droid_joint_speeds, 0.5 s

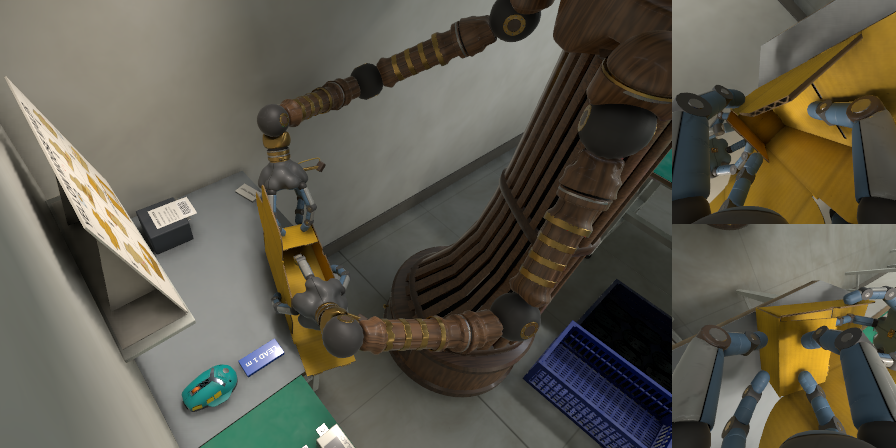R joints 25 53 -69 83 75 -84 -8, 708 58 896, -10 51 -86, 57 73 37, 67, tips 0 -43 179, 43 2 179, 0 44 179, -44 0 179. L joints 61 28 -55 89 80 -91 -63, 679 232 862, 17 -82 -54, -27 49 -83, 96, tips 0 56 179, 79 -3 180, 0 -60 179, -79 7 180. Torso joints 354. Base. Camera 752 856 1808, -14 -65 -75, -99 14 6

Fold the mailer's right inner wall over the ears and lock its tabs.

[-0.25, 0.23, -0.24, -0.06, -0.32, -0.19, 0.34, 0.65, 0.000, 0.000, 0.000, 0.000, -0.003, -0.001, 0.000, 0.000, 0.000, 0.000, 0.000, 0.000, 0.00, 0.00, 0.00, 0.00, 0.00, 0.00, 0.00, 0.38, 0.000, 0.000, 0.000, 0.000, 0.000, 0.000, 0.000, 0.000, 0.000, 0.000, 0.000, 0.000, 0.001, 0.000, 0.000, 0.000]
